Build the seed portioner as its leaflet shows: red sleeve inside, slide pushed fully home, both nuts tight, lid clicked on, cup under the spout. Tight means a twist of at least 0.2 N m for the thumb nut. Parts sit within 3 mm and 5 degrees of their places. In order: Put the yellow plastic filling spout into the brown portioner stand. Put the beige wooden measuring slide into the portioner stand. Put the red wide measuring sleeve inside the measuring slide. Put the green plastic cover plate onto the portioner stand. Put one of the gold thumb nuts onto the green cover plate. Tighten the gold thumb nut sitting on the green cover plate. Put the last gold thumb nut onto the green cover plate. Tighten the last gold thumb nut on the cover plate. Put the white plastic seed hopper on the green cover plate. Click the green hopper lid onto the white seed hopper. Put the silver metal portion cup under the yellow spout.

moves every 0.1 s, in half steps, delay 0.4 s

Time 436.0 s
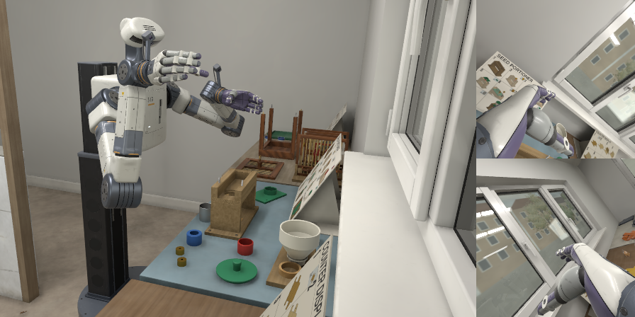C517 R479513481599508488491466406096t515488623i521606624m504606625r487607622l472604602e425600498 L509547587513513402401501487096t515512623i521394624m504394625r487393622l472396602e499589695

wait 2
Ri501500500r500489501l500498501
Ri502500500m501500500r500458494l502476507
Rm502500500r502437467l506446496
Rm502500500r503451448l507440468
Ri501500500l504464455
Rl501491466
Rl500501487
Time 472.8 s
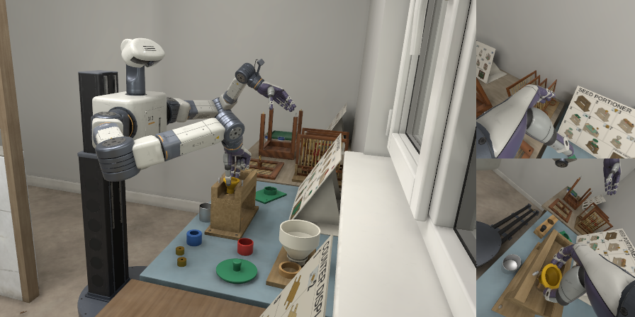C517 R501604547500600500528500596048t515513625i524575625m507575626r490542556l478542551e428573484 L551559658534571438413500451096t515512623i521394624m504394625r487393622l472396602e482577734

R502530501498500492500
R499536502
R500530500500500496500
R500528500
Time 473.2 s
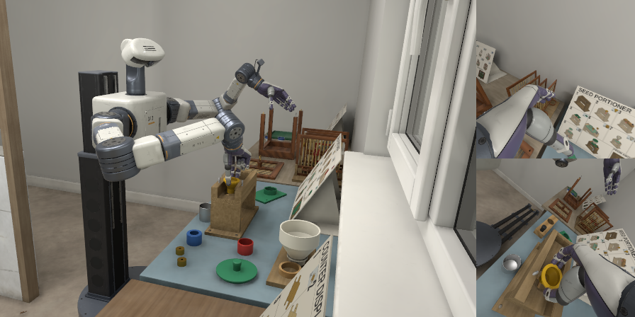C517 R501604547500600500528500596048t515513625i524575625m506575625r490543555l478542551e428573484 L551559658534571438413500451096t515512623i521394624m504394625r487393622l472396602e482577734

R500522500
R500514500
hold
hold
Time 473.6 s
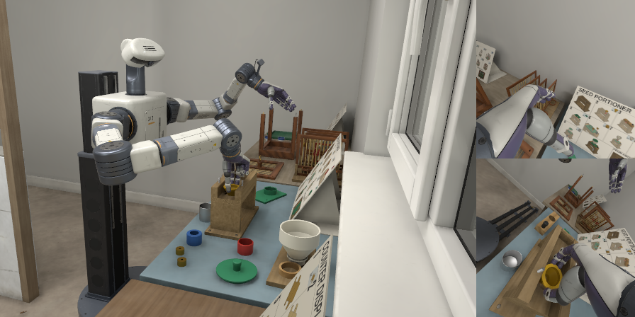C517 R501611547504600499528500596048t515513625i524575625m506575625r490543555l478542551e426575483 L551559658534571438413500451096t515512623i521394624m504394625r487393622l472396602e482577734

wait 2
Rt501506500i499497500m500497500
Rt499500500i500499500m500499500
Rt500498500i500502500m500502500
Rt500496500i500504500m500504500
Rt500493500i500511500m500511500r500499502l500499501
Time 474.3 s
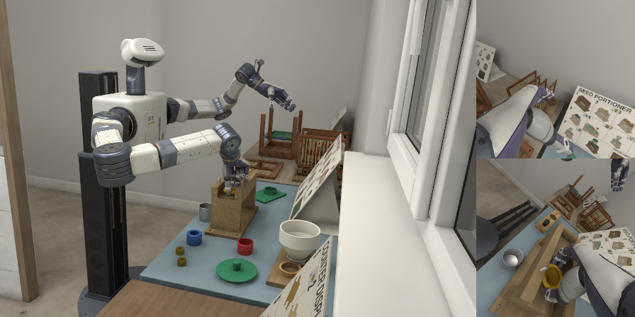C517 R501613547504600499528500596048t515513625i524575625m506575625r490543555l478542551e426576483 L551559658534571438413500451096t515512623i521394624m504394625r487393622l472396602e482577734

Rt500495500r500498506l501497503
Rt500499500i500505500m500506500r500499504l501498505
Rt500502500m500501500r500497504l500499503
Rr500498504l500500502
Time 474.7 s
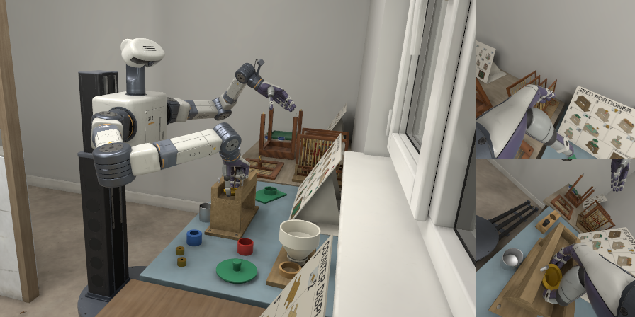C517 R501613547505600499528499596053t515510625i524578625m506578626r490543555l478542551e426576483 L551559658534571438413500451096t515512623i521394624m504394625r487393622l472396602e482577734

R500498500l500500502
hold
R500496500r500500502l500500502
R500476500
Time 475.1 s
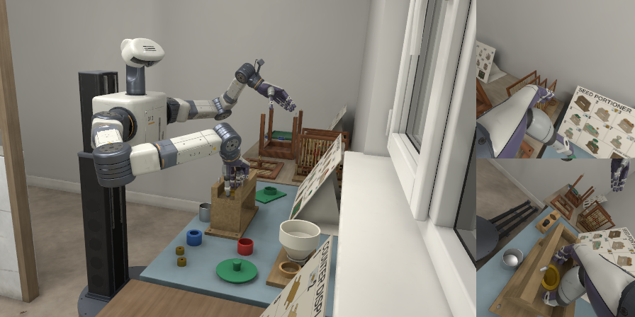C517 R501613547505600499528499596065t515506625i524586625m506587626r490541561l479539555e426576483 L551559658534571438413500451096t515512623i521394624m504394625r487393622l472396602e482577734

R500442500r500501501l501500502
R501414494503510504500r500501501e503464499
R505400482509530509500e490456497
R507408470514548512500
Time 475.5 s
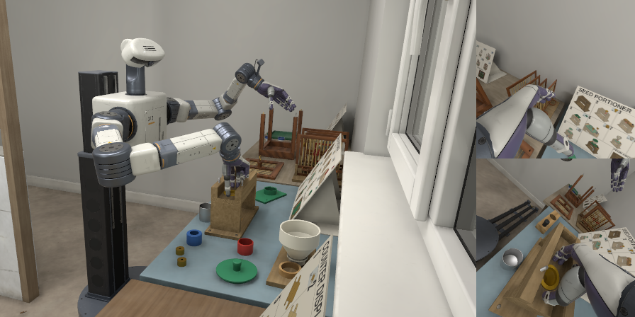C517 R501613547505600499528499596064t515507625i524586625m506586626r490539564l478539557e426576483 L551559658534571438413500451096t515512623i521394624m504394625r487393622l472396602e482577734

R509430462518560514500
R509452457518564517500
R510464456518566517500
R509466457519566515500
